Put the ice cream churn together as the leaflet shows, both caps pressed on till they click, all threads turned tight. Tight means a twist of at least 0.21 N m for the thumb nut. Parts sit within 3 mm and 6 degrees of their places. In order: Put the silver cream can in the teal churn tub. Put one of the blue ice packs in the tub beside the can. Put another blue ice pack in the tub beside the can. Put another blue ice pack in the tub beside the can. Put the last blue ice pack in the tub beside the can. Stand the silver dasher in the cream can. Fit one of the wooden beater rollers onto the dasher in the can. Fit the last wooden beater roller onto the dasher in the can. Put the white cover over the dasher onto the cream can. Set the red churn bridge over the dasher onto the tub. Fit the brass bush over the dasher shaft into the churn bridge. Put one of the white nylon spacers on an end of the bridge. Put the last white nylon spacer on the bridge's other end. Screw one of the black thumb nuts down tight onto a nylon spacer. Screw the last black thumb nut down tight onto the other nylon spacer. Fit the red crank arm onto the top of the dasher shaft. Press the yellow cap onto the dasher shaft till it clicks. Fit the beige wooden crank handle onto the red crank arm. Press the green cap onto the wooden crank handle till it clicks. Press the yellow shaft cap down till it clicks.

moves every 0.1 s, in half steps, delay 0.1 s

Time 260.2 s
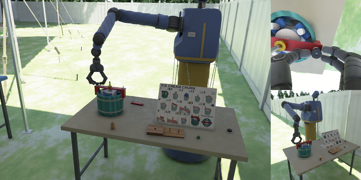C521 R427646682499600502401499517029t500474659i515525660m485525660e456515777

Ri500495500m500495500
R504496500500508500500t500498499i500501500m500495500
R504496502499544502500i500501500m500495500
R504498502498580504500t500503499i500497499m500498499
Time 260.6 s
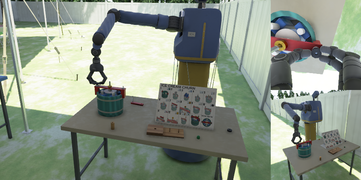C521 R427646683499600502402499519023t500475659i515521660m485520661e456517778

R505498502498598504500t500507498i500493498m500495497
R504496502498600504500t500510496i500491497m500493496
R504496502498602504500
R503496503498602504500t500509496i500491496m500493497e500514496
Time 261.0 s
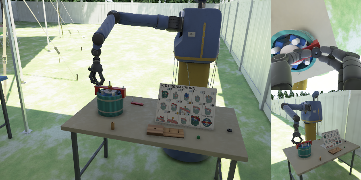C521 R427646682499600502433497574021t500476658i515521660m485518660e455521780

R503496503498602504500
R503494503498602504500m500495498
R503496503498598504500
R503496503499594502500e501506492
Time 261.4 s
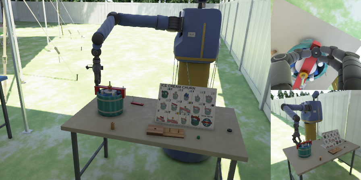C521 R427646682499600502501498600020t500476658i515520660m485517659e455524781

R503496503499590502500
R505496504498594504500
R505496504498598504500e500514496
R504496506498600504500
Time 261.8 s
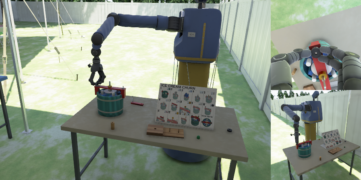C521 R427646682499600502564499577020t500475659i515520660m485517659e455526781

R504496506498600504500
R505496504498600504500
R507496505498600504500e501512494
R507496505498600504500e501510494
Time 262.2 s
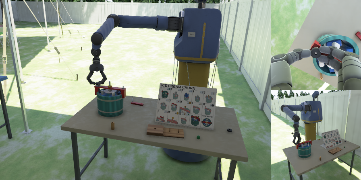C521 R426646682499600502599501515020t500475659i515519660m485517659e454528782

R507496505498602504500t500511495i500493497m500497499e501514494
R507496505499602502500e500516496
R507496505499600502500e500514496
R507496505498600504500e500514496
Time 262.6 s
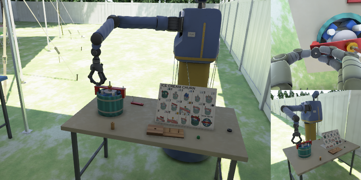C521 R426646682499600502583502444020t500475659i515519660m485517659e454530782

R507496503498602504500e500512496
R507496503498602504500
R508496501500600504500
R508496501500600504500
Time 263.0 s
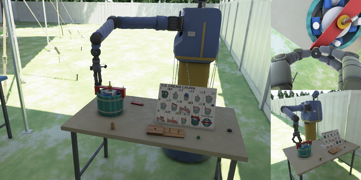C521 R426646683499600502523502403020t500476659i515519660m485518660e454532783

R506496501498602504500
R506496501498600504500e503508493
R506496501498598504500
R506496501498600504500
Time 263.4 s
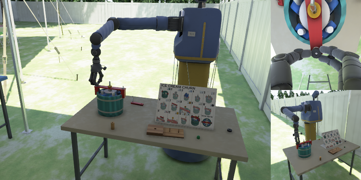C521 R426646683499600502452502412020t500477659i515519660m485519660e454534783

R506496501498600504500
R504496500498602504500
R504496500498600504500e500506489
R504496502499568502500
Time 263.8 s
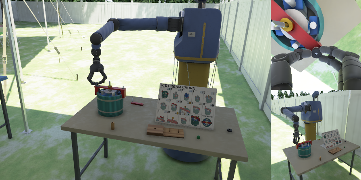C521 R427646683499600502406500467020t500477658i515520660m485519660e454537784

hold
R504496502
R504496502500500500500
hold
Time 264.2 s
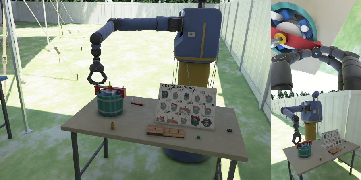C521 R427646683499600503400499497020t500477658i515520660m485519660e454537783

Rt500507496i500493497
Rt500503498i500497498m500498499
R503496499t500499500i500501500m500501500
Rt500498500i500502500m500502500e501492487
R502496501500496500500t500497500i500503500m500503500
R502496501500466500500t500496500i500504500m500504500e502492490
R502496501501428498500t500494501i500506500m500508500
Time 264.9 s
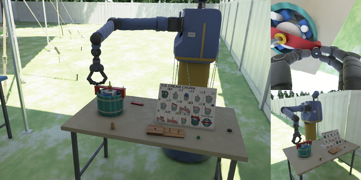C521 R427646682499600502400499496025t500475658i515522660m485521661e454535783

R504496502501406498500t500496500m500506500
R503498503502400496500t500499500e503492488
R501496503502400496500
R503494499501400498500
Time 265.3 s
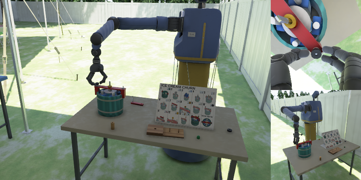C521 R427646683499600503421501439036t500470659i515528660m485528661e454533783

R504496502501400498500e503492488
R503496503502400496500
R504496502502400496500
R504496502501398498500e503492488
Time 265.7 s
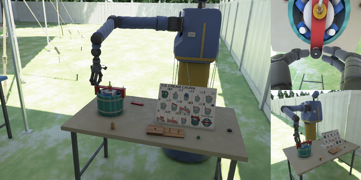C521 R427646682499600502482502402035t500470659i515528660m485528661e454531782

R502496501501400498500
R501494503502400496500
R503496503502400496500
R504496502501398498500e503488488
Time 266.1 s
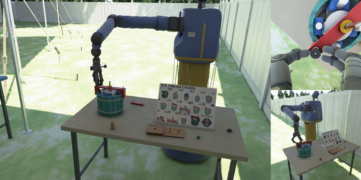C521 R426646682499600502553502415035t500470659i515528660m485528661e454529782

R504498502501400498500
R503494499501400498500
R503496503503400497500
R504496502503400497500
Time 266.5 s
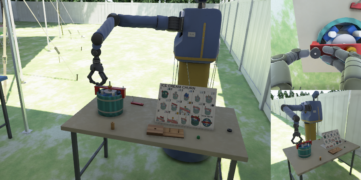C521 R427646682499600502596502472035t500470659i515528660m485528661e454526781

R502496501501406498500
R502496501501410498500
R503496503502408496500
R504496502502404496500e504490486
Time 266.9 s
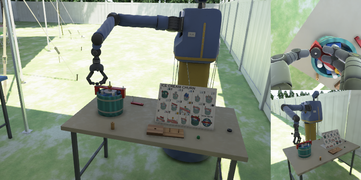C521 R426646682499600503591500541035t500470659i515528660m485528661e455525780

R504496500502400496500
R504494502501400498500e505484485
R501496503501400498500
R501496503502400496500
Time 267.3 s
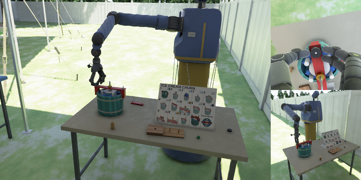C521 R427646682499600503541498591035t500470659i515528660m485528661e455521779

R503496503502398496500
R503494499500400496500e505486483
R504496502501400498500
R504496502501398498500
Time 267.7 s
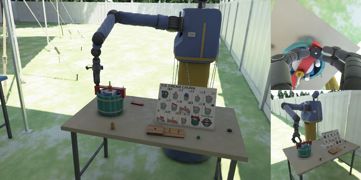C521 R426646682499600503470497595035t500470659i515528660m485528661e456518778

R504496502502400496500e507484479
R502496501502400496500
R502496501501398498500
R503496503501422498500
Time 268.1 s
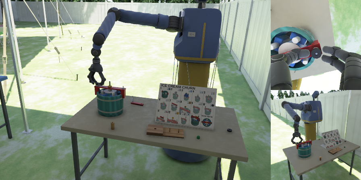C521 R426646682499600503413498550035t500470659i515528660m485528661e457514776

R503494503501462498500
R504496502500490500500
hold
hold
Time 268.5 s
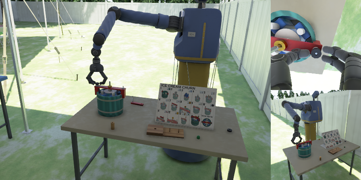C521 R427646682499600503401498516035t500470659i515528660m485528661e457512776

R503496503t500507500i500495500m500494499
R505496504
R505496504500502500500i500495500
Rt500499500i500495500m500495500
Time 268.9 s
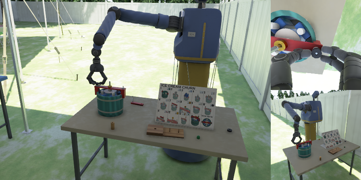C521 R427646683499600502401498516025t500476659i515524660m485524660e457512776

Rt500497500i500495500m500495500
R504496502500508500500i500500499
R504496502499542502500t500501499i500498499m500499499
R504496502498580504500t500505498i500496498m500497498
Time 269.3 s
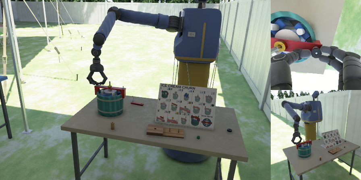C521 R427646683499600503403498522025t500474659i515522660m485520660e457512776

R505496502498598504500t500508496i500493497m500494497
R504496502498600504500t500508496i500493497
R504496502498602504500t500508497i500492497m500493498
R505496502498602504500i500492497
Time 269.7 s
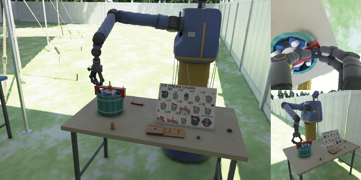C521 R427646682498600503440497580021t500477657i515521660m485519659e456517778

R505494504498600504500t500508497m500494498e499516497
R505496504498600504500
R505496504498600504500
R505496504498602504500
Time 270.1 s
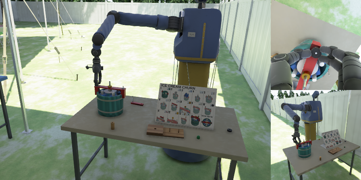C521 R427646682499600503509497600020t500476658i515520660m485518659e455520779

R505496504498602504500e499518497
R505496504498600504500
R507496505498600504500
R507496505498600504500e500514496
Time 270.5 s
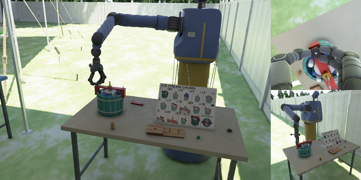C521 R427646682499600503574499567020t500475658i515519660m485518659e455524780

R505496504498600504500
R507496505498600504500
R507496505498600504500
R507496505498600504500e501512494
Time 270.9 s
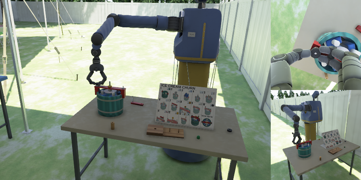C521 R426646682499600502600501501020t500475659i515518660m485517659e454527781

R507496505498602504500
R507496505498600504500
R507496505498600504500
R507496505498602504500t500511495i500495498e501512492
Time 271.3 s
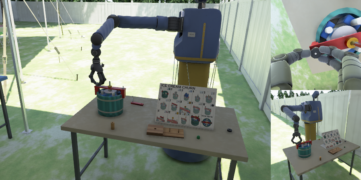C521 R426646682499600503575503434020t500475659i515518659m485518659e454529782

R509496504498602504500
R509496504498600504500
R509496504498600504500
R508496501498600504500e501512492
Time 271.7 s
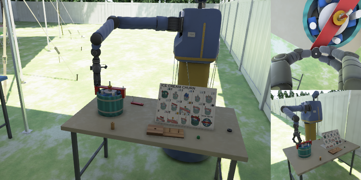C521 R426646683499600503510503401020t500476659i515519660m485519660e454531783

R508496501498600504500e501510492
R508496501498600504500e501510494
R508496501498600504500
R506496501498600504500
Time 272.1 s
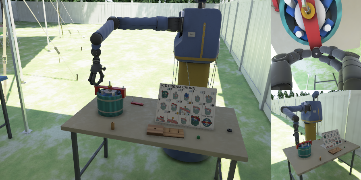C521 R426646683499600502441501420020t500477659i515520660m485520660e454533783

R506496501498600504500
R506496501498600504500e500510491
R504496500498590504500
R504496500499556502500
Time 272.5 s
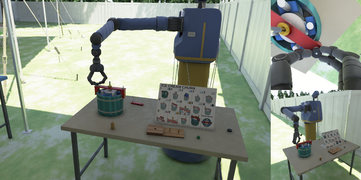C521 R427646683499600502402499479020t500478658i515520660m485520660e454535784

R504496502500520500500
hold
hold
R502496501t500505497i500495498m500495498
Rt500502499i500498499m500498499
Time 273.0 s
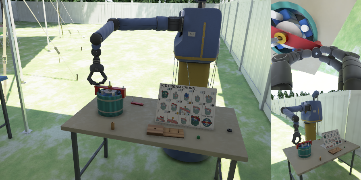C521 R427646683499600502400499495020t500478658i515520660m485520660e454536783

R500496500t500499500i500501500m500501500e501488487
R502496501500492500500t500498500i500502500m500503500e504486486
R501496503500458500500t500497500i500504500m500504500e502486490
R502496501501424498500t500496500i500505500m500506500
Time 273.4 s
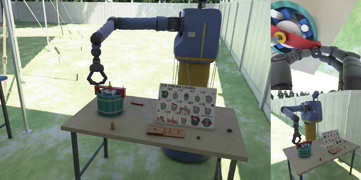C521 R427646683499600502401499490024t500475659i515522660m485522660e454534783

R501496503502404496500t500494500i500506500m500506500
R503500503503400497500t500495500
R504496502502400496500t500499500e504496486
R504494502502400496500
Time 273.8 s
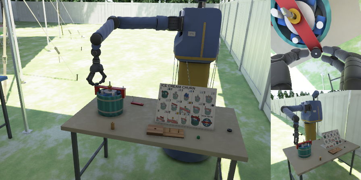C521 R426647683499600503430501429036t500469659i515528660m485528660e454532782

R501494503501400498500e503490488
R504494502501400498500
R504496500502400496500
R503498503502398496500e503496488
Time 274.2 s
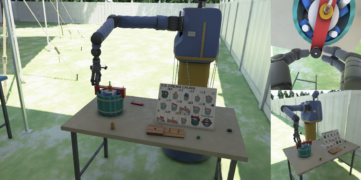C521 R426646683499600502496502400035t500470659i515528660m485528660e454529782

R502496501502400496500
R501496503501400498500e503492488
R504496502501400498500
R504496502502400496500e504488486
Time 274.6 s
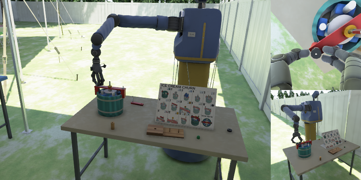C521 R426646683499600502564503424035t500470659i515528660m485528660e454527781

R504496502502400496500
R502494501501402498500
R504496502501408498500
R504496502501410498500
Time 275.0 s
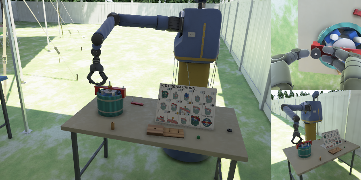C521 R426646683499600502599502485035t500470659i515528660m485528660e455525781

R504496502502406496500
R504496502502402496500
R502496501501400498500e504488486
R501496503501400498500
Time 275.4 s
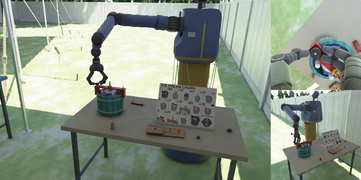C521 R427646683499600502586499551035t500470659i515528660m485528660e455523780

R502494501501398498500
R503496503502400496500e505488483
R504496502502400496500
R502496501501400498500
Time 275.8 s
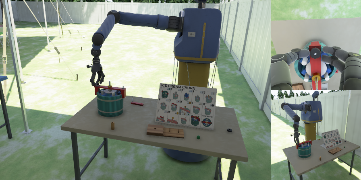C521 R426646683499600503529498596035t500470659i515528660m485528660e455520779

R504496502501400498500e505486483
R504496502501400498500
R504496502502400496500
R503496503502400496500e507486479
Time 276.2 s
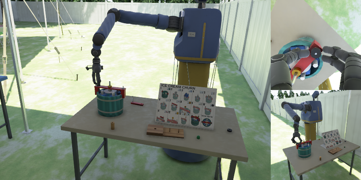C521 R426646683499600502457497590035t500470659i515528660m485528660e456516778

R502496501501400498500
R504494502501400498500
R504496502502400496500e509482480
R501496503501428498500
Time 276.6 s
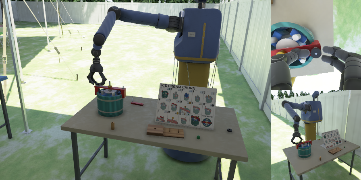C521 R427646683499600503407498538035t500470659i515528660m485528660e457512776

R502496501500468500500
hold
hold
R505494502500502500500t500503500i500498500m500498500
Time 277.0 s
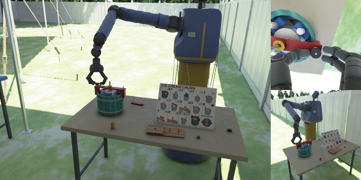C521 R426646683499600502401498515035t500470659i515528660m485528660e458509775

Rt500506500i500495500m500495500e497518497
R505494502500502500500m500495500
Ri500495500m500495500e496522498
Rt500498500i500495500m500495500
